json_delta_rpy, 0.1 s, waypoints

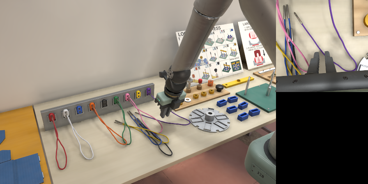R 194 -432 47, 2 -29 -96, -100 -4 0, 13. Camera 663 232 606, -40 -77 -49, -89 46 0

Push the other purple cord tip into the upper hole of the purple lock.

{"arm": {"position": {"x": 10.3, "y": -13.4, "z": 31.2}, "rotation": {"roll": -3.2, "pitch": 0.1, "yaw": 11.7}}}
